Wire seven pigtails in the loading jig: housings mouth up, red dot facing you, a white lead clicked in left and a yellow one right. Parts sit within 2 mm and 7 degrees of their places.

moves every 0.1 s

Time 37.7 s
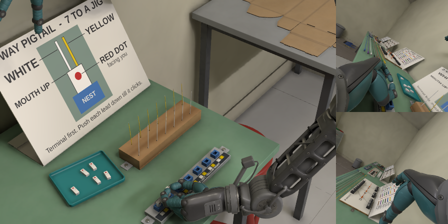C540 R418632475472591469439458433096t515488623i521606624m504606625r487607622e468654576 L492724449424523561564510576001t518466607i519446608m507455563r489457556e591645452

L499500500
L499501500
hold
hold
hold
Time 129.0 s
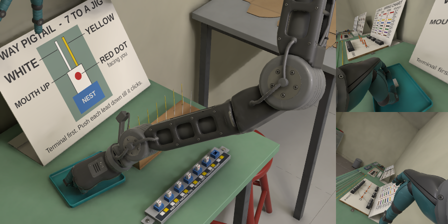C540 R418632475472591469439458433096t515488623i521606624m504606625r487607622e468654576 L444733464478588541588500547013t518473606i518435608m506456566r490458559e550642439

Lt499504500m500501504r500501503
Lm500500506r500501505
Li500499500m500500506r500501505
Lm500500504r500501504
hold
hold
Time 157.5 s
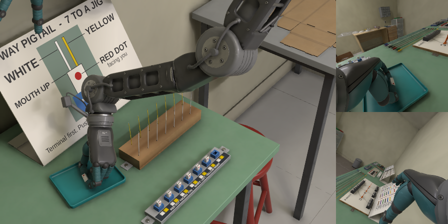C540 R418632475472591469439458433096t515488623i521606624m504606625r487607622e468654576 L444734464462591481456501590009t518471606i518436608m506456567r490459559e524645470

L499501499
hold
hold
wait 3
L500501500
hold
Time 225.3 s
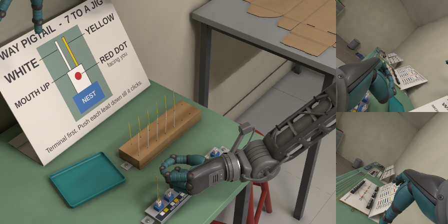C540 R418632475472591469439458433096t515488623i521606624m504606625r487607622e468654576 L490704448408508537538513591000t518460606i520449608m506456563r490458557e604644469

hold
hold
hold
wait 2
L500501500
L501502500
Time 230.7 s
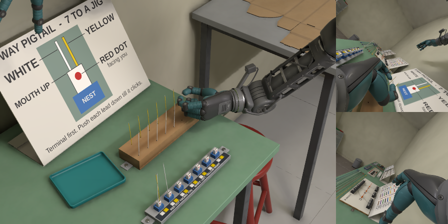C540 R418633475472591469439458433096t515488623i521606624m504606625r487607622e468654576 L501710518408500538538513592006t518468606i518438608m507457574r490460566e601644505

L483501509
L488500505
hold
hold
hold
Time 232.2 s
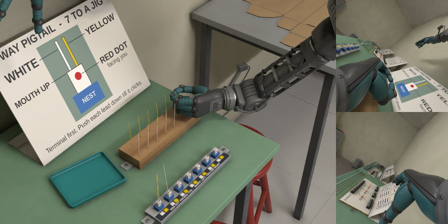C540 R418632475472591469439458433096t515488623i521606624m504606625r487607622e468654576 L496711521408500539539513591000t517463606i519448607m507457573r490460565e597645506

Lt500497501m500500501r500500501
Lt500496501r500500501
Lt500498500
Lt501498498i501503498m500500499r500500499
Lt501497497i501505497m500500497r500500497
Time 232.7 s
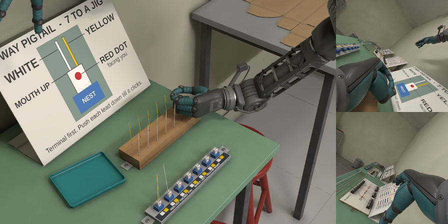C540 R418632475472591469439458433096t515488623i521606624m504606625r487607622e468654576 L496711521408500539539513591000t518460606i519449608m507457574r490460566e597645506

hold
L500497500t500496498m500500497r500500497
L500491500m500500497r500500497
L500485499m500500497
L501479499m500500497r500500497
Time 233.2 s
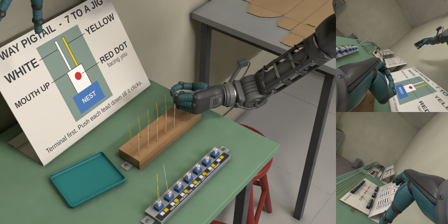C540 R418632475472591469439458433096t515488623i521606624m504606625r487607622e468654576 L496707520408500539539513591000t518460606i519449608m507457569r490460561e600644506

L503479499
L505482498m500500498r500499498
L513489495
L523495490m500499498r500499499
L528499480
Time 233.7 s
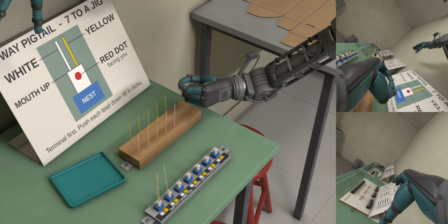C540 R418632475472591469439458433096t515488623i521606624m504606625r487607622e468654576 L503700518408500539539513591000t518460606i519449608m507456566r490459559e609639505

L524499467
L513499456
L501499450
L493500447
L491500447500499500500e500503478
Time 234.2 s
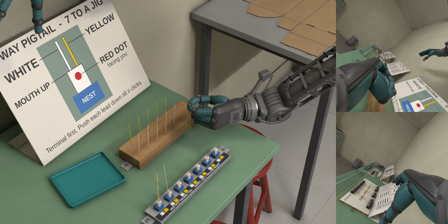C540 R418632475472591469439458433096t515488623i521606624m504606625r487607622e468654576 L505700494408500539539513591000t518460606i519449608m507456566r490458559e614638492

L491500447e499503478
L492500447500500499500e498503476
L491499447e497504474
L491499447e496503474
L491500448e494504473
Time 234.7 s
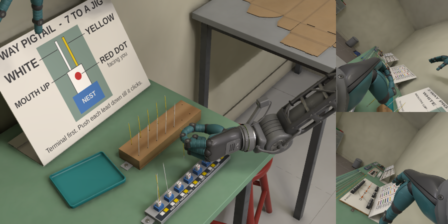C540 R418633475472591469439458433096t515488623i521606624m504606625r487607622e468654576 L500700467408501539539513591000t518460606i519449608m507456566r490458559e613639480

L492500449
L489500456499499500500
L484501471
L484502486
hold
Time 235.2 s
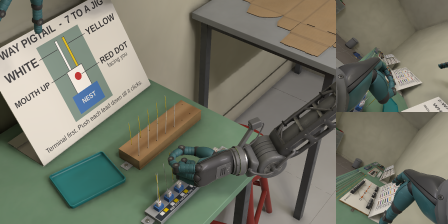C540 R418632475472591469439458433096t515488623i521606624m504606625r487607622e468654576 L494700452408501539538514591000t518460606i519449608m507456566r490458559e607642470

L499501499500500499500
hold
hold
hold
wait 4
L497503494
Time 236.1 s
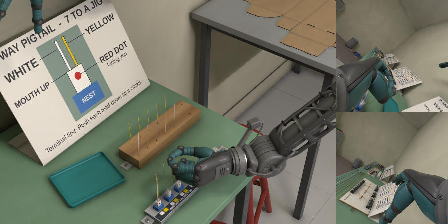C540 R418632475472591469439458433096t515488623i521606624m504606625r487607622e468654576 L494700451408502539538513591000t518460606i519449608m507456566r490458559e607642470

L495506489
L494505489
L496504493
L499503497
hold
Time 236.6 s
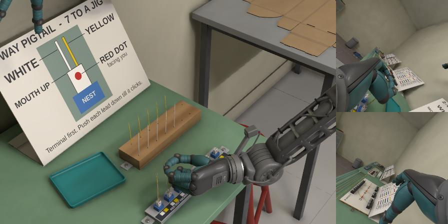C540 R418632475472591469439458433096t515488623i521606624m504606625r487607622e468654576 L492702448408502539539513591000t518460606i519449608m507456566r490458559e604644468

L500501500
L500501500
L500502500
hold
L501501501
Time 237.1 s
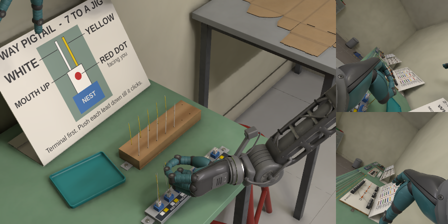C540 R418632475472591469439458433096t515488623i521606624m504606625r487607622e468654576 L492703447408502539538513591000t518460606i519449608m507456566r490458559e604644468

L501501501
L500502501
hold
L500501500
hold
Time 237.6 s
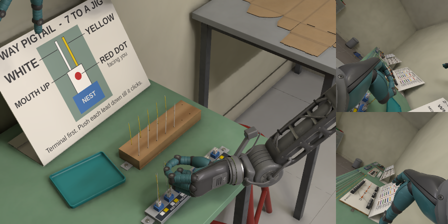C540 R418632475472591469439458433096t515488623i521606624m504606625r487607622e468654576 L492703448408502539538513591000t518460606i519449608m507456566r490458559e603644468

hold
L500501500
hold
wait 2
L501496502
L502492504
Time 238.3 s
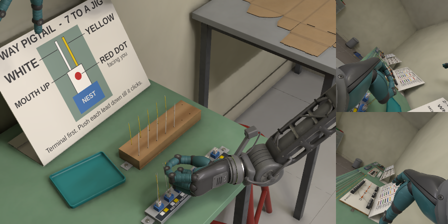C540 R418632475472591469439458433096t515488623i521606624m504606625r487607622e468654576 L492703448408502539539513591000t518460606i519449608m507456566r490458559e604644468

L504491508
L505494510
L503497508
hold
hold
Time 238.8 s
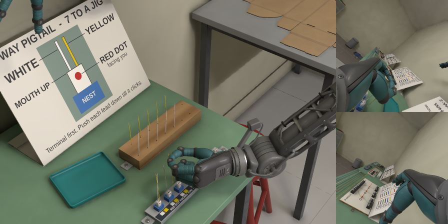C540 R418632475472591469439458433096t515488623i521606624m504606625r487607622e468654576 L493700451408502538538513591000t518460606i519449608m507456566r490458559e607642470

hold
hold
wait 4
L497502494
L494504489
L493504488
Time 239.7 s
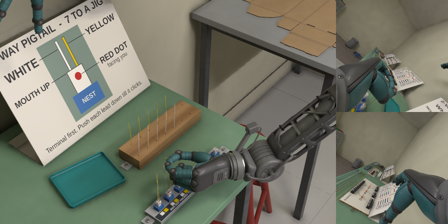C540 R418632475472591469439458433096t515488623i521606624m504606625r487607622e468654576 L492701448408502539538513591000t518460606i519449608m507456566r490458559e605643469

L496503492
L499502497
hold
hold
L499500500
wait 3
L500501500
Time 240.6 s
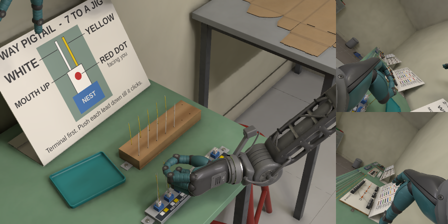C540 R418632475472591469439458433096t515488623i521606624m504606625r487607622e468654576 L491702447408502539538513591000t518460606i519449608m507456566r490458559e604644468

hold
L500502500
hold
L501502500
hold
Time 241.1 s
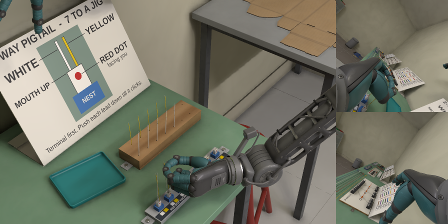C540 R418632475472591469439458433096t515488623i521606624m504606625r487607622e468654576 L491703447408502539538513591000t518460606i519449608m507456566r490458559e603644468

L501502501
hold
L500501501
L500501501
hold
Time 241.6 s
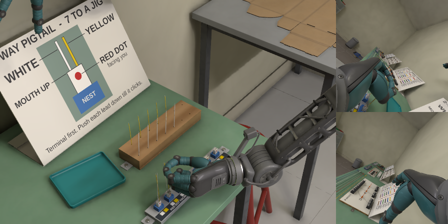C540 R418632475472591469439458433096t515488623i521606624m504606625r487607622e468654576 L491704448408502539538513591000t518460606i519449608m507456566r490458559e603644468

L500501500
hold
hold
hold
hold
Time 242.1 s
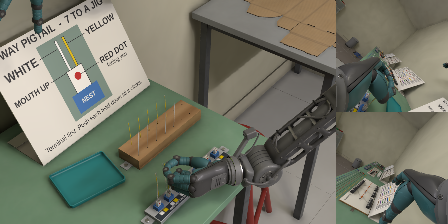C540 R418632475472591469439458433096t515488623i521606624m504606625r487607622e468654576 L491704447408502539538513591000t518460606i519449608m507456566r490458559e603644468

hold
L500503500t500498499i501502499
L500505500t500501500i500501500
L500504500t500502500i500498500
L501502500t500505500i499495500
